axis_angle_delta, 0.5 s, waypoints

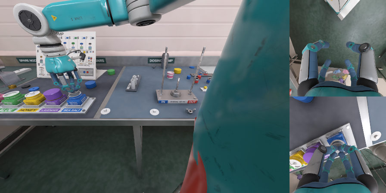R 561 -178 78, 1 0 -100, -82 57 -1, 7, tips 0 -10 123, 9 0 123, 0 10 122, -11 0 122. L 334 218 137, 1 0 -100, -100 1 -1, 59, tips 0 36 123, 36 0 123, 0 -36 123, -36 0 123. Base. Head -54 34. Camera 128 -72 273, 48 -67 -57, -81 -58 0

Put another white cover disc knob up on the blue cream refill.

right position: -0.1 -0.1 -1.4; gripper: 0.0; thumb: 0.0 0.7 -0.4; index: -1.2 -0.1 -0.7; middle: -0.1 -1.1 -0.6; ring: 1.2 -0.1 -0.7
left position: 0.0 0.0 0.0; rotation: 0.17 -0.46 0.87 0.4; gripper: 5.9; thumb: 0.0 0.0 0.0; index: 0.0 0.0 0.0; middle: 0.0 0.1 0.0; ring: 0.0 0.0 0.0
base: 0.0 0.0 0.0
